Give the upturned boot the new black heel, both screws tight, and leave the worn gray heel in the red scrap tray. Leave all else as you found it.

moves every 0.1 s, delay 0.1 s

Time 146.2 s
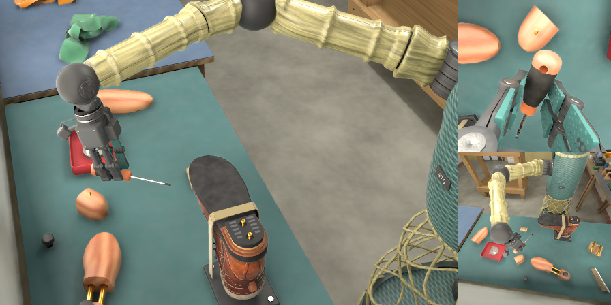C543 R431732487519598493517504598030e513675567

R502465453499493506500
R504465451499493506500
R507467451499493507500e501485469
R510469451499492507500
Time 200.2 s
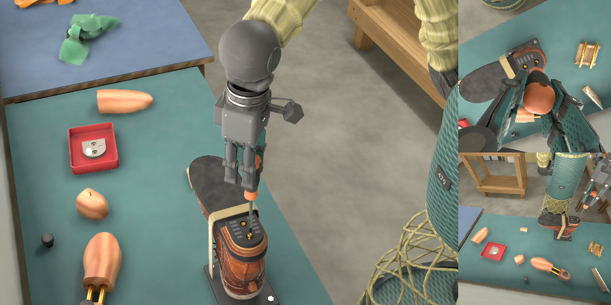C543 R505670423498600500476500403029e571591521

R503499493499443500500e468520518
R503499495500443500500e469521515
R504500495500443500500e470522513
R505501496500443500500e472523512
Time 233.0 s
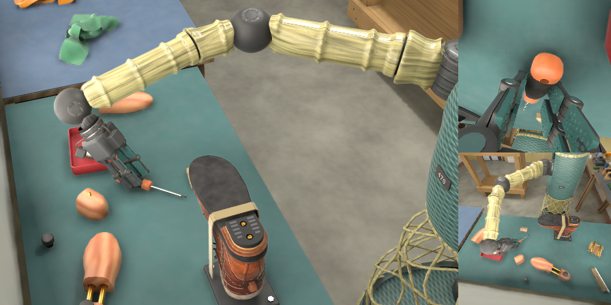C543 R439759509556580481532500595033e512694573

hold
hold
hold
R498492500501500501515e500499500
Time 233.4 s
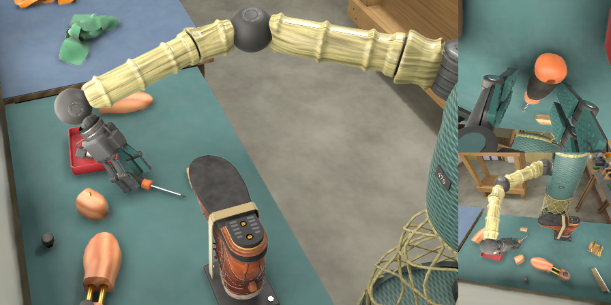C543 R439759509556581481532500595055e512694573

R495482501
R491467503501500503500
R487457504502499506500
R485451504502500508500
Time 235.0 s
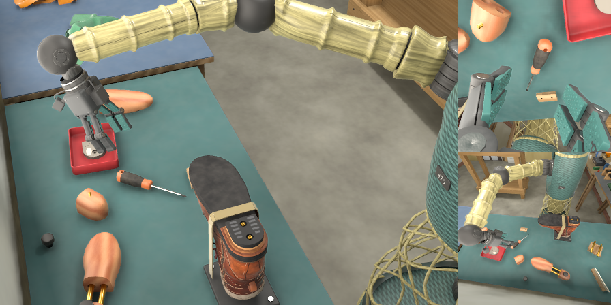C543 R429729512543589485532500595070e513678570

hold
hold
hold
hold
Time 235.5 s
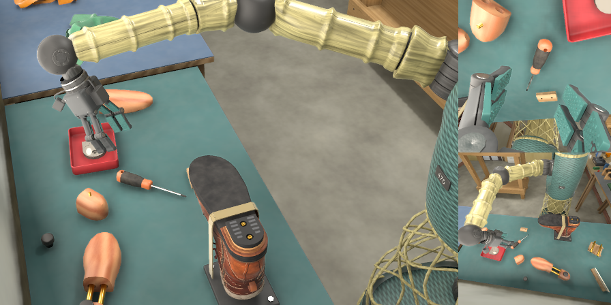C543 R429729512543589485532500595070e513678570

done
